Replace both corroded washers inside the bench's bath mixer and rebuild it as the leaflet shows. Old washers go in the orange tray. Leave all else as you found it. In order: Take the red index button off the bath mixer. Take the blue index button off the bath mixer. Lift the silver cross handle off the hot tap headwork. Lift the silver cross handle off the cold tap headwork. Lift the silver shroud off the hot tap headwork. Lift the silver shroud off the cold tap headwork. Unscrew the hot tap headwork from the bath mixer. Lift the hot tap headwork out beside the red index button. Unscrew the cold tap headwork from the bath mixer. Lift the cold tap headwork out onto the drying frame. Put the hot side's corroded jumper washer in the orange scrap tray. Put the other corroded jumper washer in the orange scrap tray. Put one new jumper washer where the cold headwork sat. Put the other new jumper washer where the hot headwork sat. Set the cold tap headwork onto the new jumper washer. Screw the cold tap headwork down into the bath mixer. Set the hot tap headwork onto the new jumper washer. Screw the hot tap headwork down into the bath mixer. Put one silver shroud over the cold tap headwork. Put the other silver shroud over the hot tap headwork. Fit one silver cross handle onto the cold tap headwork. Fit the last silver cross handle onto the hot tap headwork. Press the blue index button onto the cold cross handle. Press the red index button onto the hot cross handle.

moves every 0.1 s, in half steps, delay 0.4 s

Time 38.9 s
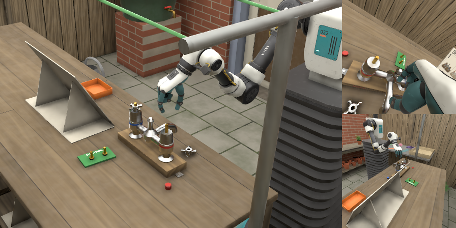C530 R500685588500600500405500468024t515519624i515574625m506543574r490540566l479539560e570689630

R430520526502534502500
R447518520500526502500
R464512514500518502500
R483506506
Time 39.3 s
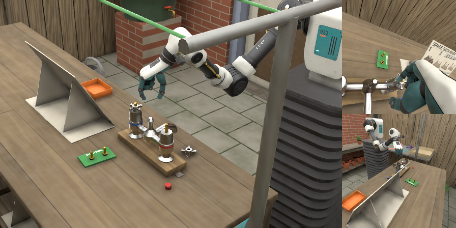C530 R483682594500600500400500494024t515519624i515574625m506543574r490540566l479539560e560681630

hold
hold
hold
hold
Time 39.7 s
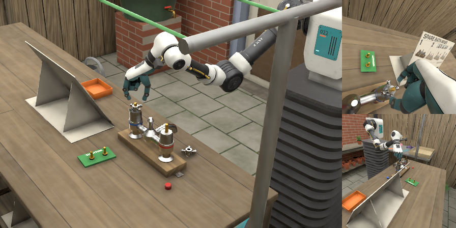C530 R472685598500600500401500511024t515519624i515574625m506543574r490540566l479539560e557677629

hold
R502518500500502500500
R502536500
R504544500
R502534500t500506500i500495500
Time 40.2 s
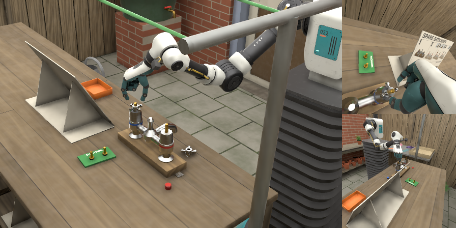C530 R472685598500600500401500511024t515519624i515574625m506543574r490540566l479539560e558678629

R504522500t500512500i500489500
R502508498i500489500
Ri500492500
Rt501502499i501498499r500500499l500500499
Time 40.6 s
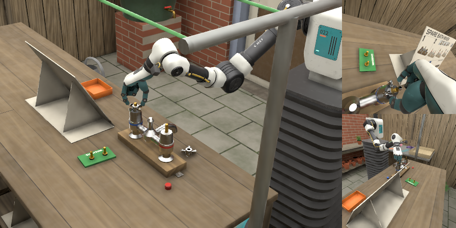C530 R472692598500600500401500512024t515519624i515574625m506543574r490540566l479539560e560681630

R502500500t501508497i501492497m500500497r500500497l501501498
Rt502515495i502487495l501500497
Rm500500497r500500497l501501497
Rt502516496i502486496m500500497r500500497
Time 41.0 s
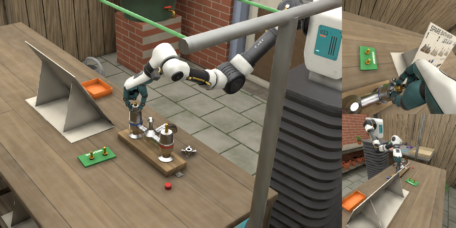C530 R472695598500600500401500512010t515528624i515564626m506543574r490540566l479539560e560681631

R502496500m500500497r500500497l500500498
Rt501510498i501492498m500500497r500500497l500500498
Rt500505499i500496499m500500497r500500497l500500498
Ri501496499m500500497l500501498
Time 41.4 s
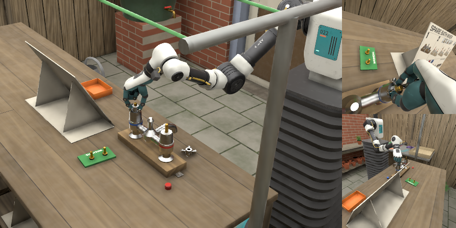C530 R472695598500600500401500512008t515530624i516563624m507543570r490540563l479540556e560681631

Rm500500497r499501498l500501498
hold
R504490500
R504478500m500501499r500501499l500501499
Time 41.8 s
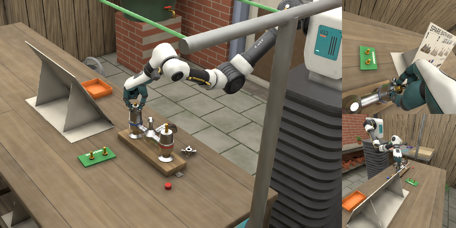C530 R472695598500600500401500512009t515529624i515563625m507544566r491540559l479540554e560681631

R502464500t500507498i500494498
R502450500
R502440514t500508498i500493498r500501499
R504436537t500510498i501491498
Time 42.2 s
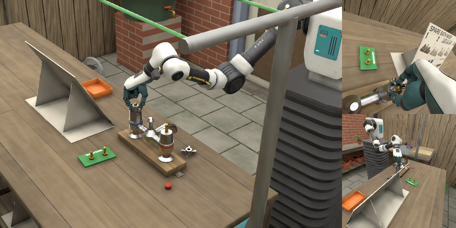C530 R472693598500600500401500512010t515529624i516564625m507544564r490541558l478541552e560681631

R514468554500502500500t501512497i502489497m500501499r500501499
R531524560t501513497i502487497r500501499l500500499
R544574558t502514496i503485496
R546588554t502516495i502484495
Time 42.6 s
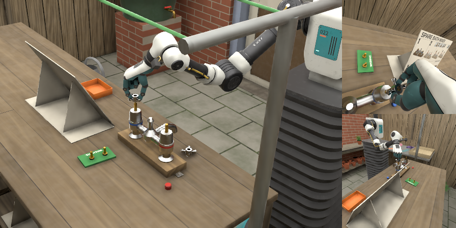C530 R472682602500600500401500512009t515530624i515564625m507544564r490542557l478542552e556677632

R544590550
R541594545
R534592538
R525586527
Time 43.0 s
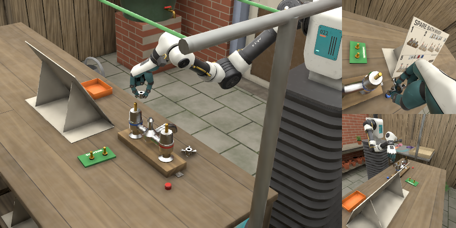C530 R479693614500600500401500513009t515530624i516563625m507545563r490543556l478542551e562685650

R518582518
R513584512
R507574505
R504558500
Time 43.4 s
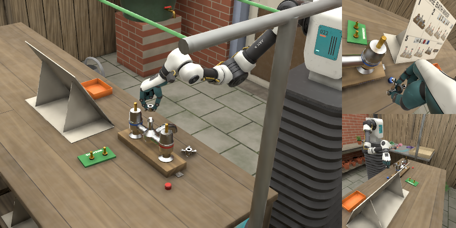C530 R486712622500600500401500512009t515531624i515563625m507545563r490543556l478542551e571691665

R500534498t501508498i501492498
Rt501500500i500499500
Rt500498500i500502500
R502498500t500496500i500504500
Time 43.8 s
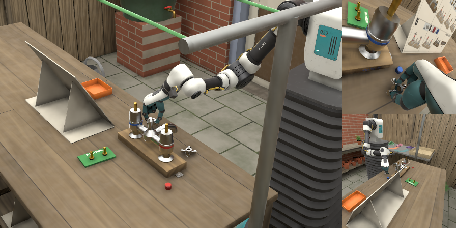C530 R488727624500600500401500512009t515531624i515563625m507545563r490543556l478542551e577695666

Rt500491500i500510500m500500502r500499502l500499501
Rt500490500i500510500m500498506r500497503l501497503
Rt500494500i500506500m500498507r500498506l501498505
Rm499499508r500499504
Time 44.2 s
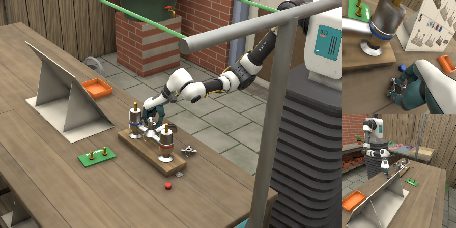C530 R488729624500600500401500513013t515528624i515565625m507545563r490543556l478542551e578695666

R502486498r500500503
R502466498m500500504r500500502l500501503
R502462498m500500502r500500502
R502478500r500500502l500500503
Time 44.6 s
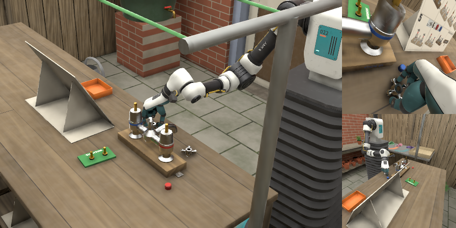C530 R488729624500600500401500512024t515519624i515574625m507543570r490540561l479539555e578695666

Rr500500502
Rr500500502
Rr500500502
R500498498
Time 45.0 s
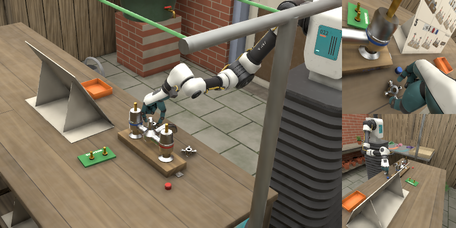C530 R488724624500600500401500512024t515519624i515574625m506543574r490540564l478540558e576694667

hold
Rt500497501i500505501m500500505
Rt500487502i502513502m499504522
Rt500477501i506525501m498525543
Rt500473498i505523498m498549544
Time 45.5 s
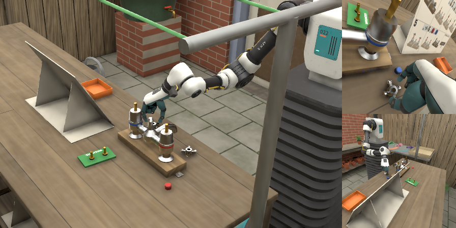C530 R488724624500600500401500512024t515519624i515574626m506543574r490540566l478539559e576694667

Ri506518497m501557528
Ri504509498m502536509
Rm502520500
hold
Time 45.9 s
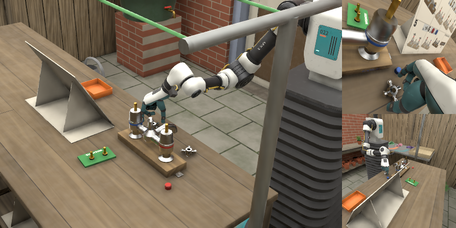C530 R488724624500600500401500512068t515498626i520597626m504565616r490540566l478539559e576694667

Rt501499500m500505500
R502496496t500509501i500495501m500493500
R512478485500494500500t500511501i500488501m500487500
R519454472500488500500t500514501i500487501
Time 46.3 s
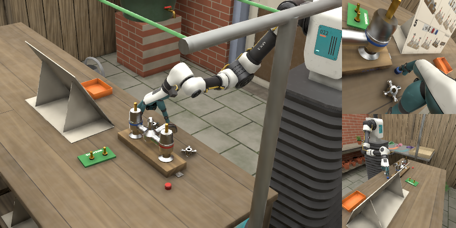C530 R488724624500600500401500512096t515489623i524606624m506605625r490540566l478539559e576694667

R529428459500480500500i500488500m500488500
R536416450500474500500i500489500m500488500
R541408444500472500500i500496500m500495500
R539406440500472498500t500501498i500496500m500495500
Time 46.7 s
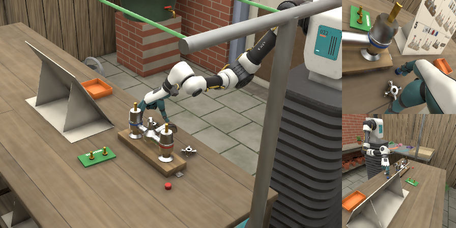C530 R489719621500600500400500508082t515498624i524595626m506595625r490540566l478539559e576694666

R538410436502472498500t500501500i500499500m500499500
R535418430500468498500t500503500i500496500m500495500r500500499
R524432414500466500500t500504500i500498500m500499500r499500500
R514450401500464500500t500503500
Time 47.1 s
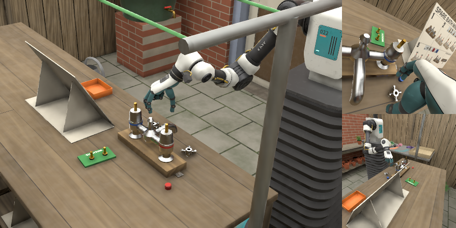C530 R497701610500600500401500489067t515504625i524586626m506586625r490540566l478539559e573694659

R503474390500464500500t500503500r500500501
R495490387500464500500t500503500i500498500m500498500r501500500
R493498390500468500500t500509499i500495499m500495499r500500498l501500498
R492498398500470500500t500502500i500499500m500499500r500500499l501500500
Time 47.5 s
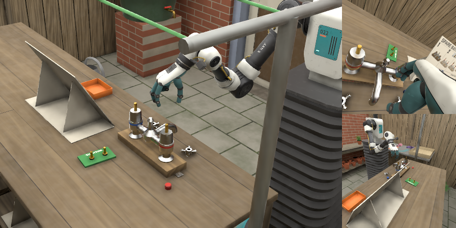C530 R502687593500600500406500466060t515508625i524583626m506583625r490540566l478539559e572692637

R494498419500476500500i500502500m500502500r500500501
R496500445498484502500t500497500r500500501
R499500472498492502500
hold
